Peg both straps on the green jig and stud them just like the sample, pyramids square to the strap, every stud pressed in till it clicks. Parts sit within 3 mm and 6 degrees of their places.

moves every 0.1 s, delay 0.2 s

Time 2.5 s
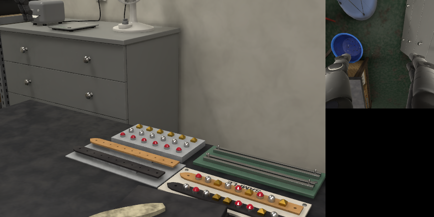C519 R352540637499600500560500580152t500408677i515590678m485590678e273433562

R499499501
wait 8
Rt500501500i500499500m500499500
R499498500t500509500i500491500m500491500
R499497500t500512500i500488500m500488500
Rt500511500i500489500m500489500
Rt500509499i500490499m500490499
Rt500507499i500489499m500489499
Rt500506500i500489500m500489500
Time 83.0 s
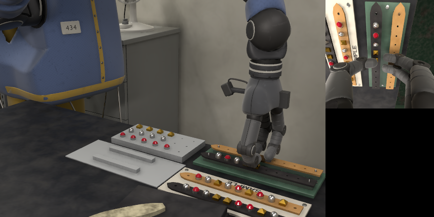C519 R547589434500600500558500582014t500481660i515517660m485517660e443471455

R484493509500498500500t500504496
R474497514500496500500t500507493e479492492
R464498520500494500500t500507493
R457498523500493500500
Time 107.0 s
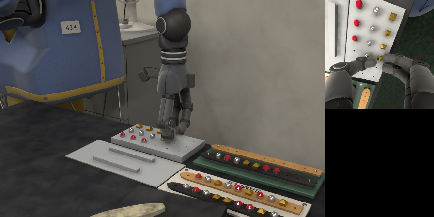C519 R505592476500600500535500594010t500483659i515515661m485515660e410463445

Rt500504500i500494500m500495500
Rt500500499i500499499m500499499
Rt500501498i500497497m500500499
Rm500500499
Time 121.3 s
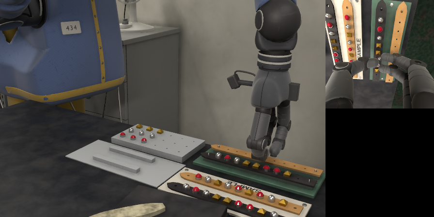C519 R552585429499600501554499584001t500486659i515512661m485508659e448471458

R517501487498502500500
R512501492499502500500
R507501495
R504501498
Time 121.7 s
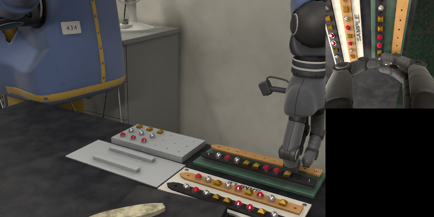C519 R563585420499600501558500582001t500486659i515512661m485508659e464478467

hold
R500499501499500499500
hold
hold
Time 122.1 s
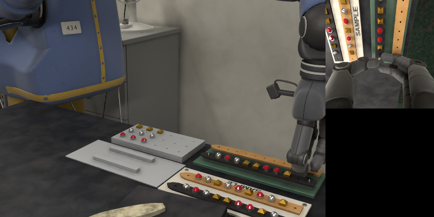C519 R566586418500600501558500581001t500486659i515512661m485508659e467480469

hold
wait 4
R499498502
hold
R499499501
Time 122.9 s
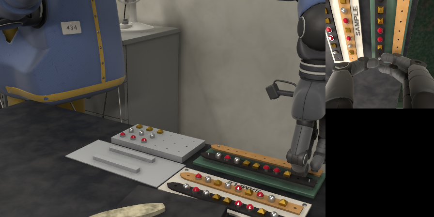C519 R566586418500600500558500581001t500486659i515512661m485508659e466480468

R499499501
hold
hold
R498500502
R496502502
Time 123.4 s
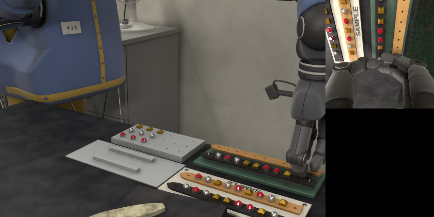C519 R565586418500600500558500581001t500486659i515512661m485508659e465480467

R497503502
R499504502
R499503502
R499502502
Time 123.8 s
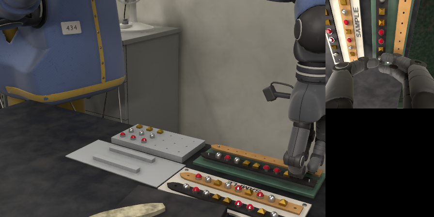C519 R564587418500600500558500581001t500486659i515512661m485508659e464480466

R500501501
R500501501
hold
hold
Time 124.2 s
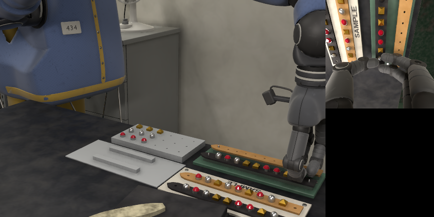C519 R564589418500600500558500581001t500486659i515512661m485508659e464481466

hold
Rt500501499i500498499
Rt500499500i500499500
Rt500498500i500502500m500502500
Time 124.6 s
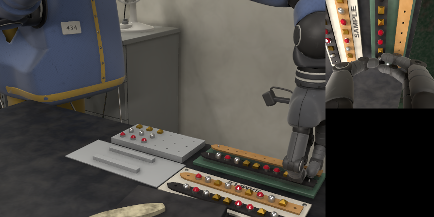C519 R564590418500600500558500581001t500487659i515512661m485508659e464481466

Rt500497500i500503500m500503500
Rt500496500i500504500m500505500
Rt500496500i500504499m500507500
Rm500506501
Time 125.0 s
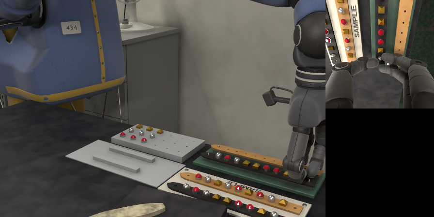C519 R564590418500600500559500581004t500485659i515514661m485509659e464481466

Rt500499500i500501499
hold
hold
R499497502m500501500
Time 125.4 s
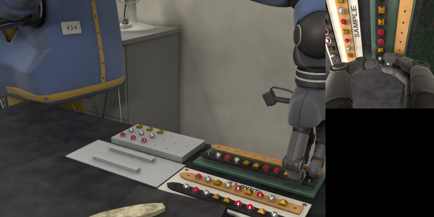C519 R564590418500600500558500581013t500481659i515517660m485516660e464481466

R499494502
R500492505
R502494512
R502498513
R501503508
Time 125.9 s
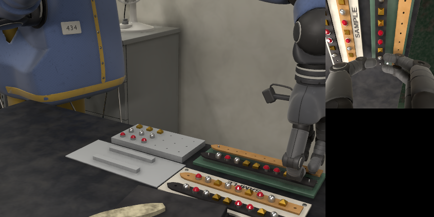C519 R564588419501600500558500581013t500481659i515517660m485517660e464480466

R498509502
R496516497
R496516496
R497513498t500496505
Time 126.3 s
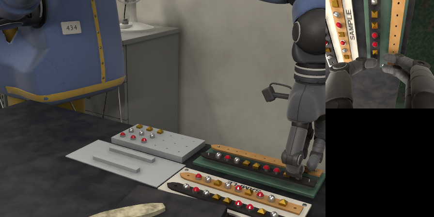C519 R565589422500600500559500581012t500483657i515517660m485517660e463480465

Rt500493507
Rt500491509
Rt500489510
R501503504t500488512
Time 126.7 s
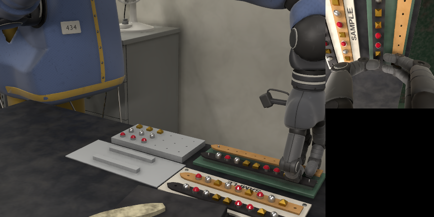C519 R564591421501600500559500581007t500488651i515517660m485517660e463482465

R504492507t500487513
R503486508t500487513
R498486507t500489509
R489489507t500493505
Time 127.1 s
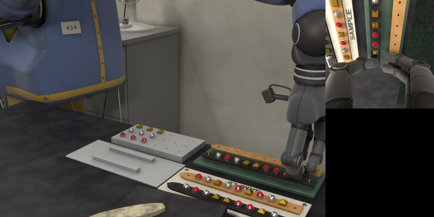C519 R565589422500600500558500581014t500481659i515517660m485517660e464481466

R482493510500499500500t500503497e485489491
R474496516500497500500t500508494
R464497522500496500500t500508493
R456498525500495500500t500505496
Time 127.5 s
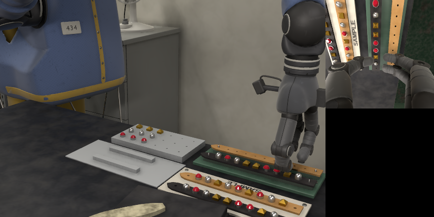C519 R559586426500600500558500582020t500475664i515517660m485517660e458475463

R455498527501495501500e457488480
R455498527501496501500e461489484
R455499527501495501500e461492485
R454499527501495501500e460495485
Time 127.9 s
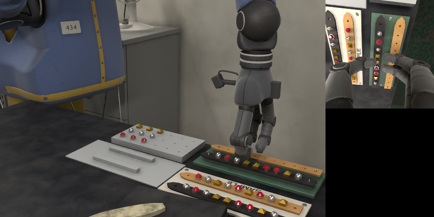C519 R541585437500600499552500586013t500481659i515517660m485517660e437468453

R454499527501495501500e461496487
R455499526501495501500e462496489
R455499527501496501500e463497490
R455498527501496501500e464498491
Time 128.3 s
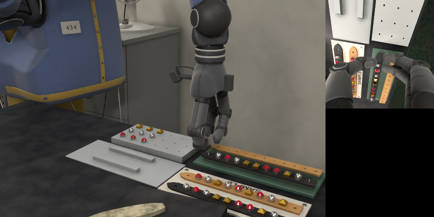C519 R520586449501600499545500589013t500481659i515517660m485517660e418463447

R455499526501495501500e466499493
R460500523501495501500e469500494
R467501520501497501500e476502495
R476503515501498501500
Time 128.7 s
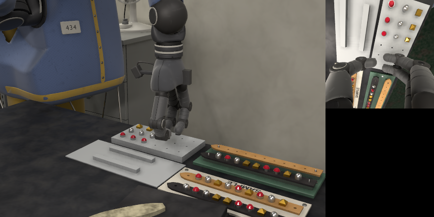C519 R500586460501600499539500592013t500481659i515517660m485517660e400461443

R483504511500498501500
R489504507
R494502505
R497501503501499501500
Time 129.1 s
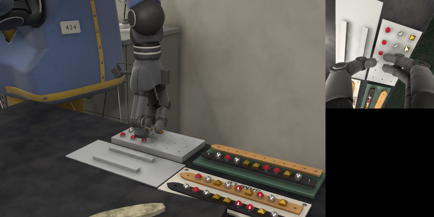C519 R490587466501600499536500593013t500481659i515517660m485517660e392462442

hold
R500499501500500500500
hold
hold
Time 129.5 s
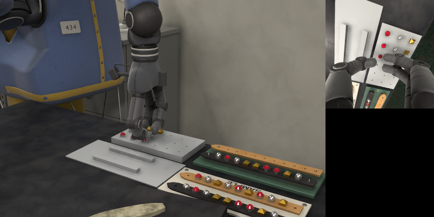C519 R489588467500600500535500594013t500481659i515517660m485517660e391462441

hold
hold
hold
R501499501
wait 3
R500502502
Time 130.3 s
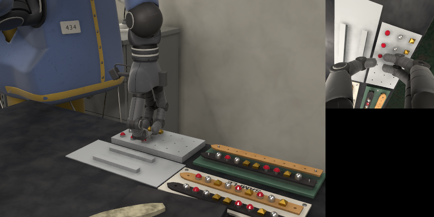C519 R489588467500600500535500594013t500481659i515517660m485517660e391462441

R500505502
R500507501
R500507501
R500504502
hold
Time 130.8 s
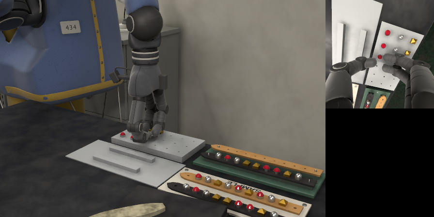C519 R489591467500600500535500594013t500481659i515517660m485517660e392464441

R500499501
Rt500503500i500496500m500496500
Rt500504500i500495500m500495500
Rt500504500i500495500m500495500
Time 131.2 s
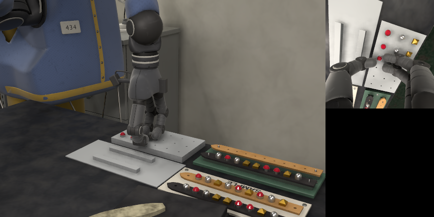C519 R489592467500600500535500594013t500481659i515517660m485517660e392465440

Rt500504500i500495500m500495500
Rt500499500i500499500m500495500
Ri500500499m500495500
Rt500501498i500498498m500500499
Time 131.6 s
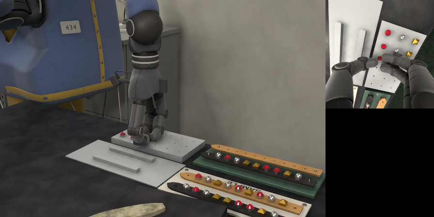C519 R489592467500600500535500594005t500485659i515513661m485511660e392465440

Rt500504498i500497498m500500499
Ri500497499
hold
Rt500503499i500496499
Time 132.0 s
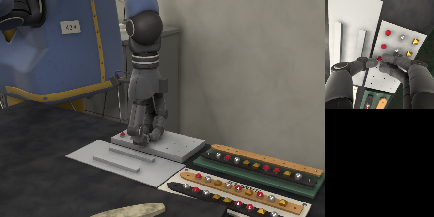C519 R489592467500600500535500594004t500485659i515513660m485509659e392465440

hold
hold
R500495501
R500490501
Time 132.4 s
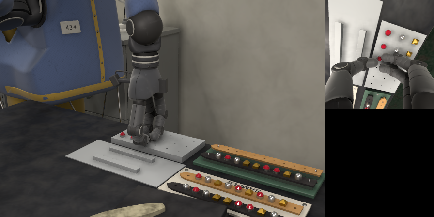C519 R489592467500600500535500594004t500485659i515513661m485509659e392465440

R502486501e498493503
R504485501500501500500e501492504
R511486498500502500500
R521489495500503500500
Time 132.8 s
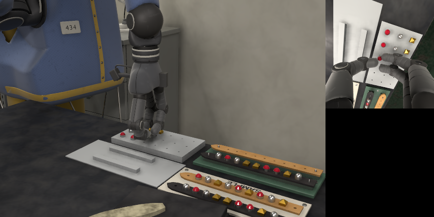C519 R490588467500600500535500594003t500485659i515513661m485509659e391463441

R533494491500505500500
R543497488500507500500e539502507
R548499487500508500500
R548499487499508500500
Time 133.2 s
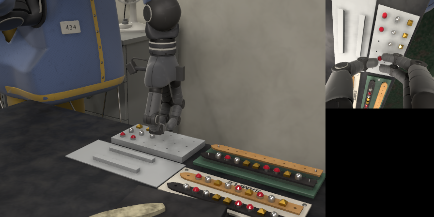C519 R501585463500600501541499591003t500485659i515513661m485509659e398461443

R547498487499508500500
R546498488499508499500e539507510
R538499490499506499500e532506509
R529500492499505499500e526508507
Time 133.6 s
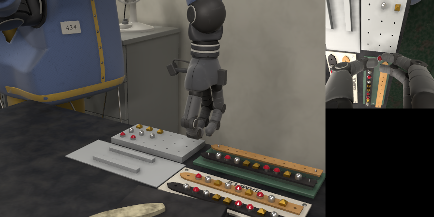C519 R523585456499600501552500585003t500485659i515513661m485509659e418463447

R521501494e518508504
R514502497499502499500e513507503
R509501498
R505501500500501500500
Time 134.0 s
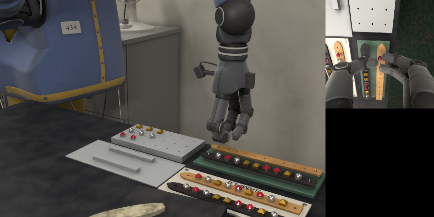C519 R535585453499600500557500582003t500485659i515513661m485509659e430465451

hold
R500499501499500499500
hold
Rt500502499i500495497
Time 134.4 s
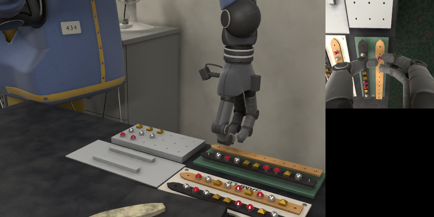C519 R537586452499600500559500581003t500485659i515513661m485509659e433466452

hold
hold
hold
R499502502
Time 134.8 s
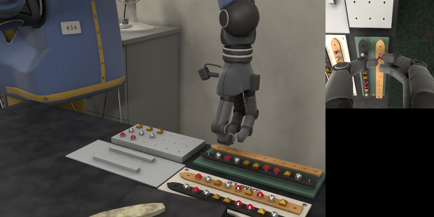C519 R537586452500600500559500581004t500485659i515513661m485509659e432466451

R498506503
R499506503
R500503502
R500502501
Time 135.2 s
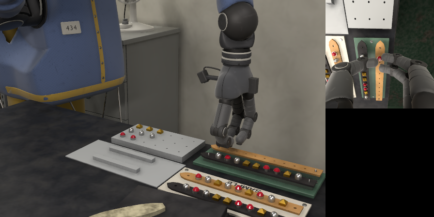C519 R536588452500600500559500581004t500485659i515513661m485509659e432467451

R500502501
R500502501
R500501501
hold
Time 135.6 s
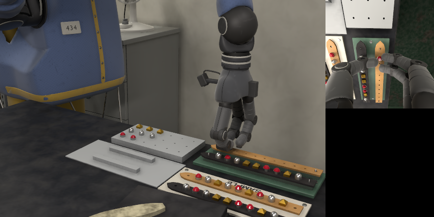C519 R537590452500600500559500581004t500485659i515513661m485509659e432468451

hold
R500499501
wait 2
Rt500502499i500497498
Rt500501500i500499500
Rt500499500i500501500m500501500
Rt500497500i500502500m500503500
Rt500496500i500504500m500504500
Rm500507501
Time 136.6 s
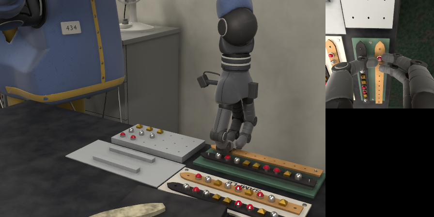C519 R536591452500600500559500581004t500485659i515513661m485509659e432468450

hold
Rt500500499
R500498502
R500495502
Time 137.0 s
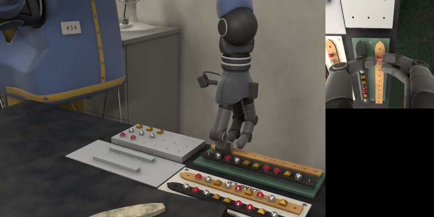C519 R537591452500600500559500581012t500481659i515517661m485515660e432468450

R500491504i500500499
R502492511
R504495516
R503500513
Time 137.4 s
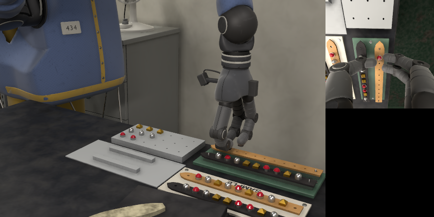C519 R537589453500600500559500581013t500481659i515517661m485516660e432468451

R500506505
R497513498e502508497
R495516495e501509496
R497515496t500497504
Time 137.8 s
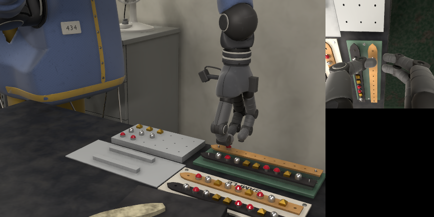C519 R538589458500600500559500581013t500481658i515517660m485517660e433468451

hold
Rt500492509
Rt500491510
Rt500489512
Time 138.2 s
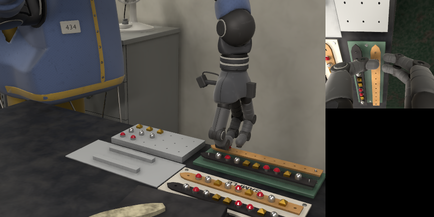C519 R536591456500600499559501581007t500488651i515517660m485517660e433468451

Rt500488513
R502502503t500486514
R504492507t500485515
R502488507501500500500t500485513
R496488505t500488508
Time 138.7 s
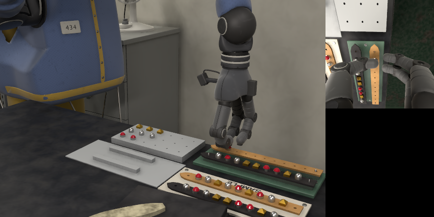C519 R537590457500600499559501581010t500484657i515517660m485517660e434468451

R488491505501499500500t500493504
R483495507501497500500t500500498
R474497511500495500500t500509493e479495493
R463498514500493500500t500510492e471494491
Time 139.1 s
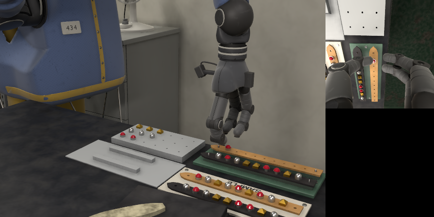C519 R534586459500600500558500582023t500471667i515517660m485517660e431466451

R457498516500492500500e466496489
R457499516500492500500e466497489
R457499517500493501500e466498490
R458499516501493501500e468499492
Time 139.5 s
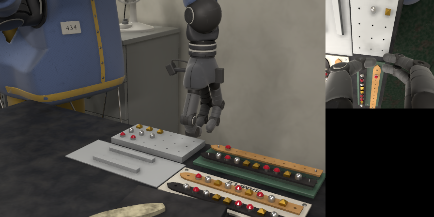C519 R518586465501600500549500587014t500481659i515517660m485517660e418463447

R463500514501493501500e471500493
R471501511500494501500e479501495
R479503509500496501500e486503496
R485504507501497501500
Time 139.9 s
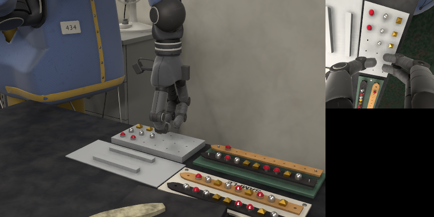C519 R500586471501600500539500592013t500481659i515517660m485517660e403461444

R491503505
R494503503
hold
hold
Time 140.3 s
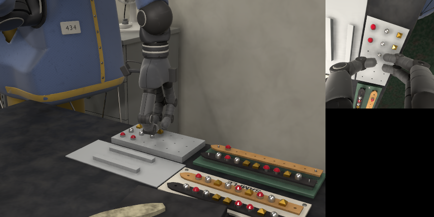C519 R494588474500600500535500594013t500481659i515517660m485517660e398462443

hold
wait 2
R499502501499499500500
R499504501
R499506502
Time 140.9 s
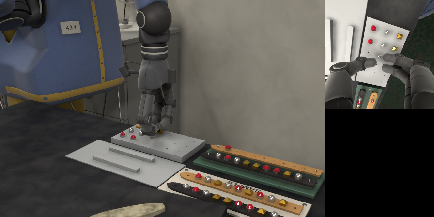C519 R494589474500600501536500593013t500481659i515517660m485517660e398462442

R500506502
R500503501
hold
Rt500503500i500496501m500496500
